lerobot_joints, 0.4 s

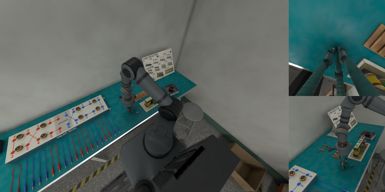R joints 63 -81 52 115 -3 15 123, 452 -33 16, 1 0 -100, 95 -31 0, 17. Torso joints 802. Camera 1 125 829, 50 -35 -79, -58 -82 0
{"j1.pos": 62.5, "j2.pos": -80.8, "j3.pos": 51.7, "j4.pos": 115.0, "j5.pos": -3.5, "j6.pos": 14.9, "j7.pos": 122.7, "grip.pos": 13, "t1.pos": 802.4}

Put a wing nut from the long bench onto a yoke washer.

{"j1.pos": 62.3, "j2.pos": -80.4, "j3.pos": 48.2, "j4.pos": 116.5, "j5.pos": -4.1, "j6.pos": 17.3, "j7.pos": 119.3, "grip.pos": 0, "t1.pos": 802.5}
